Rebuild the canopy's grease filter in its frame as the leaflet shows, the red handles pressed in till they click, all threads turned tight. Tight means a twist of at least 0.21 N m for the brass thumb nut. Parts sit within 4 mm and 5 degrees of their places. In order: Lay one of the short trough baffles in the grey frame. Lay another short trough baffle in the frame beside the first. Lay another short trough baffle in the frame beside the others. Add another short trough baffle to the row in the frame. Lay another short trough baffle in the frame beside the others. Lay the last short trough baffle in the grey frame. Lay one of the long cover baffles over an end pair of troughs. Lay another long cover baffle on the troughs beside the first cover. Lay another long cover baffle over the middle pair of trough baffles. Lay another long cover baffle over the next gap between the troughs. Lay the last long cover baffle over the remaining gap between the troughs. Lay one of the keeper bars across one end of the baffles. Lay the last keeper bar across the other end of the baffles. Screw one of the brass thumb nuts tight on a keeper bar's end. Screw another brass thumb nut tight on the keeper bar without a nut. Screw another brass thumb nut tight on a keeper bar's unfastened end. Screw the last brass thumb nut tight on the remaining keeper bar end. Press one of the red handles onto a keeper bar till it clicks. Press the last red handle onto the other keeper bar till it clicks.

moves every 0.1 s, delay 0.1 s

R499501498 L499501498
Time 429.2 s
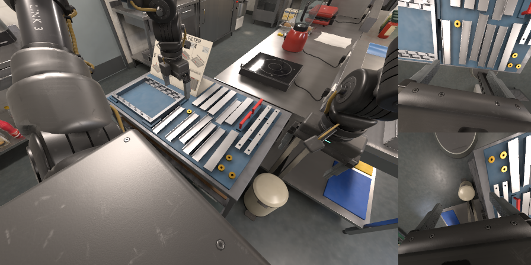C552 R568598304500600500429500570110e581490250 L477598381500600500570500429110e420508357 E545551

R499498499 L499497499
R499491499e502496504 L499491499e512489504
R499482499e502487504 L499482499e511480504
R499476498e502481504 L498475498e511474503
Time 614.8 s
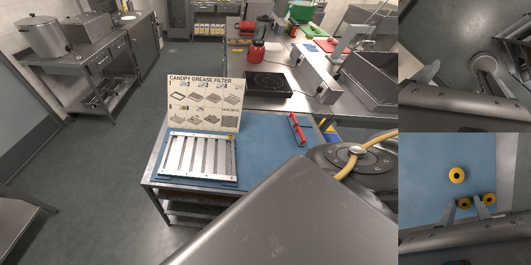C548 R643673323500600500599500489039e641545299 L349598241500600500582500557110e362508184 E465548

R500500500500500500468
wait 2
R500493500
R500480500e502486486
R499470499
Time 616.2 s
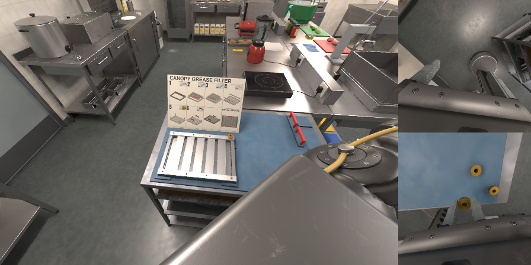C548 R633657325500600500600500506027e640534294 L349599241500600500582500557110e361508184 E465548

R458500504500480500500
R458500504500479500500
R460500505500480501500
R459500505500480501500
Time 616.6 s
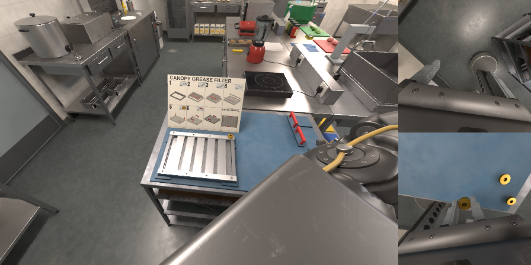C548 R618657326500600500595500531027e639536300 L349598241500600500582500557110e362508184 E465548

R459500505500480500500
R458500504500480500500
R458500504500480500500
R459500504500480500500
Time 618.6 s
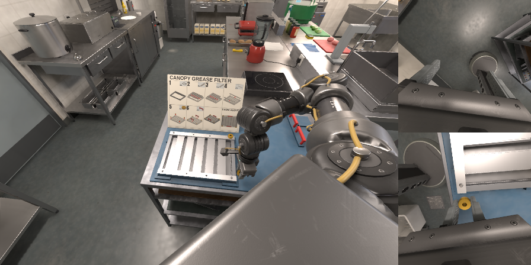C548 R543657332499600500496500600027e593571357 L349598241500600500582500557110e362508184 E465548

R487508498e479497510
R492508499500488501500e484493507
R496504500500470500500e491494505
R499500501500455500500e496496501
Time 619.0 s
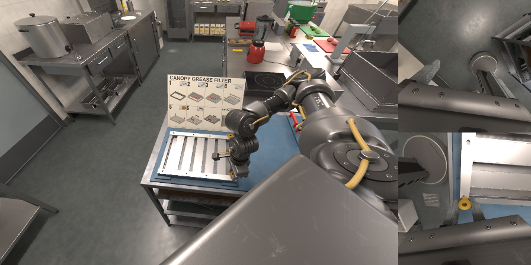C548 R535659332500600500478500598027e583570362 L349598241500600500582500557110e361508184 E465548

R500500499500449500500e499495502
R501500499500449500500e497493502
R500499500500449500500
R500499500499459500500
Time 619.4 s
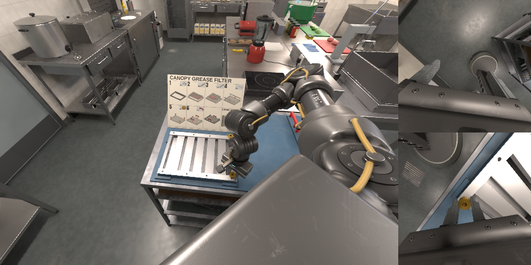C548 R535660332500600500422499563027e582567363 L349598241500600500582500557110e362508184 E465548

R500500500499479500500
hold
hold
hold
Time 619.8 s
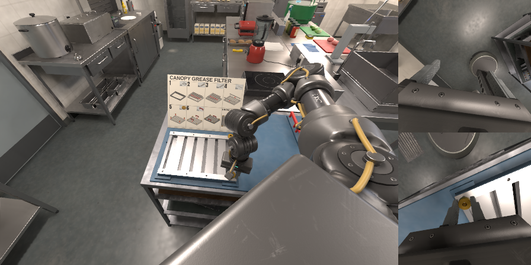C548 R535660332500600499405500530027e582568363 L349598241500600500582500557110e362508184 E465548

R501502499501500500500
R501505499
R501506499
R500505500
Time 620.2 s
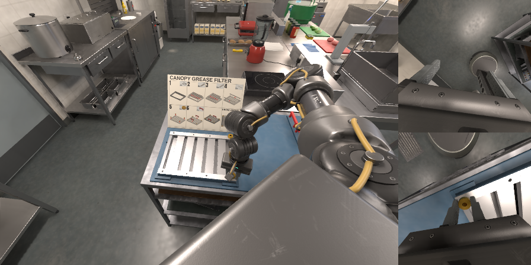C548 R535661332500600500405500530027e582568363 L349598241500600500582500557110e362508184 E465548

R500505500
R500504500
hold
hold
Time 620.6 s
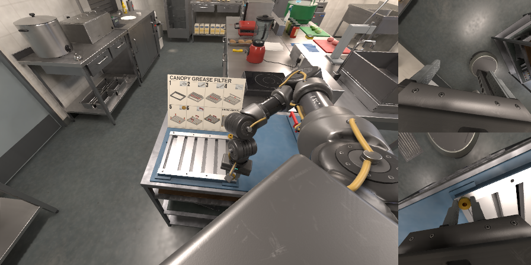C548 R535663332500600500405500530027e582570363 L349598241500600500582500557110e362508184 E465548

R500501499500522500500
R500501499500545500500e496497502
R500501499500556500500
R500501499500556500500
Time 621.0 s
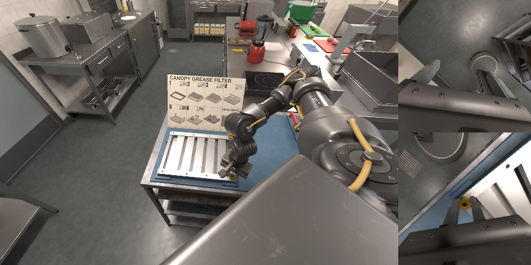C548 R535663332500600500424500565027e582569363 L349598241500600500582500557110e362508184 E465548

R500501499500556500500
R500501499500557500500
R501501499500557500500e498498501
R501501499500557500500
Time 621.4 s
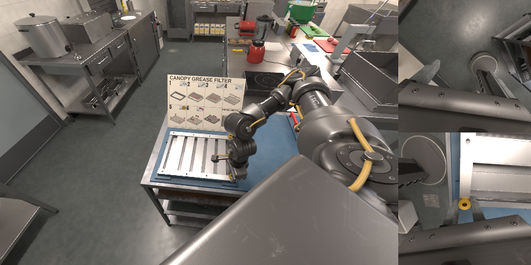C548 R535663332500600500493500600027e581569363 L349598241500600500582500557110e362508184 E465548

R501501499500557500500
R500501499500556500500
R500501499500556500500e498500501
R500501499500556500500
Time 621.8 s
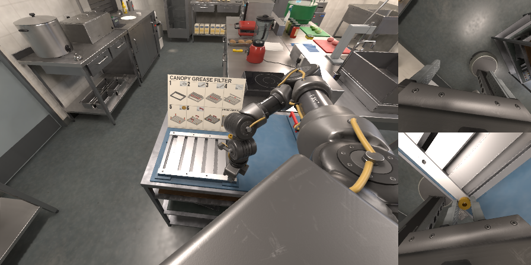C548 R535663332500600500567500574027e581569363 L349598241500600500582500557110e362508184 E465548

R500501499500557500500e498498501
R500501499500557500500
R500501499500556500500
R500501499500557500500e498499501
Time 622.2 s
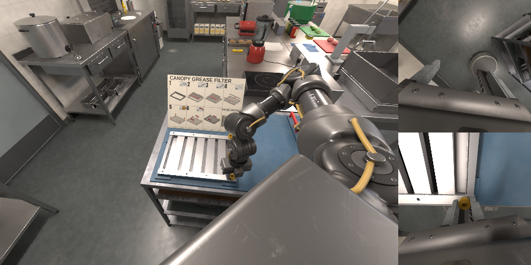C548 R535663332500600500600500504027e581568363 L349599241500600500582500557110e362508184 E465548

R500501499500557500500
R500501499500557500500
R500501499501557500500
R500501499501557500500e497499502
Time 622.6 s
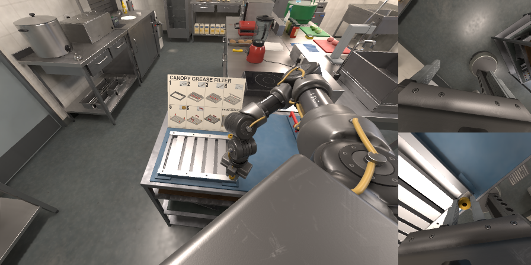C548 R535663332500600500579500439027e581567363 L349598241500600500582500557110e362508184 E465548

R500501499500556500500
R500501499500556500500
R500501499500556500500
R500501499500557501500e500498500
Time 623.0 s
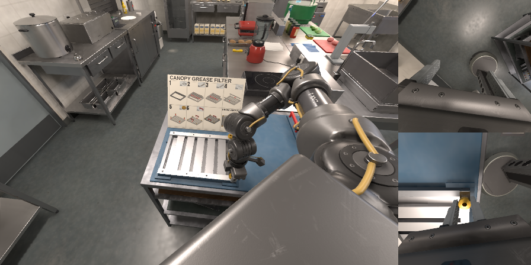C548 R535663332500600500501500400027e580567364 L349598241500600500582500557110e362508184 E465548

R500501499500557501500
R500501499500553500510
R500501499500535500509
R500501499500515500500
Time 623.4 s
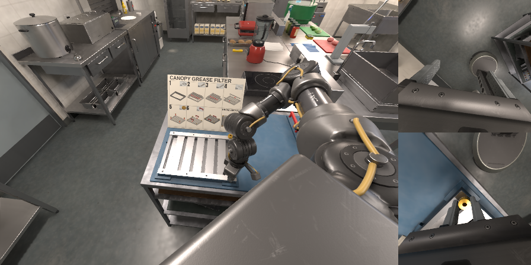C548 R535663332500600500432500427027e580567364 L349598241500600500582500557110e362508184 E465548

hold
R500500500500497500500
R500500500500477500500
R500500500500456500500e500500500
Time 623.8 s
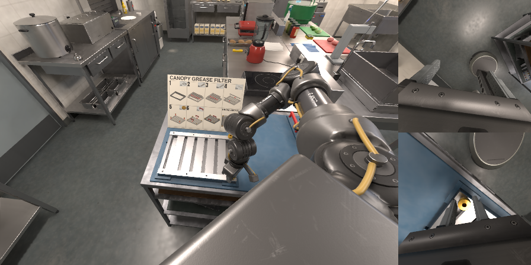C548 R535663332500600500431500428036e580567364 L349598241500600500582500557110e362508184 E465548

R500500500500444500500
R500499500500441500500
R500500500500440500500e500499500
R500500500500441500500
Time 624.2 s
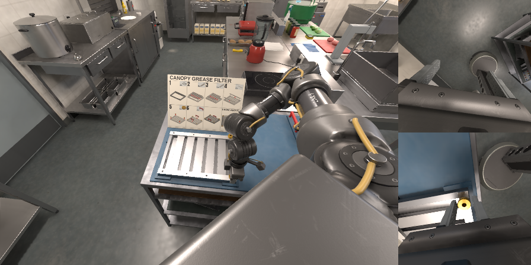C548 R535663332500600500492500400036e580567364 L349598241500600500582500557110e362508184 E465548

R500500500500441500500
R501500500500442500500
R500500500500442500500
R500500500500441500500e499500500
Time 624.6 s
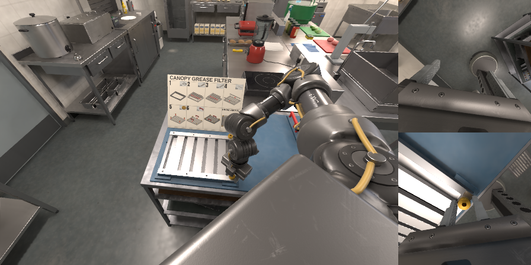C548 R535663332500600500576500435036e581568363 L349598241500600500582500557110e362508184 E465548

R500500500500441500500
R500500500500441500500
R500500500500441500500
R500500500500441500500e499500500
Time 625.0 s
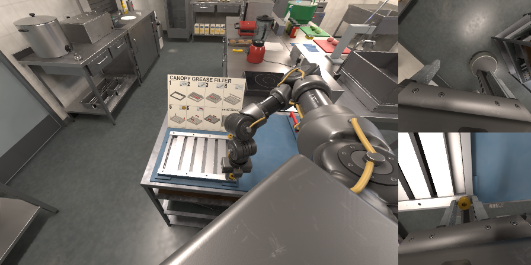C548 R535663332500600500600500502036e581568363 L349598241500600500582500557110e362508184 E465548

R500500500500441500500
R500500500500441500500
R500500500500441500500
R500500500500441500500e501499501
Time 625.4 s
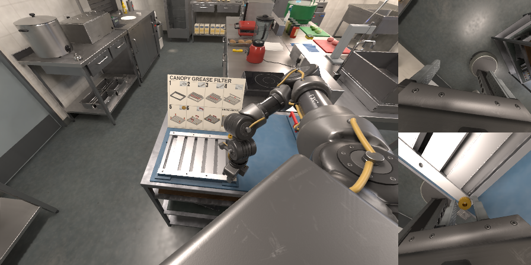C548 R535663332500600500565500576036e581569363 L349598241500600500582500557110e362508184 E465548

R500499500500441500500
R500499500500441500500
R500500500500441500500
R500500500500442500500
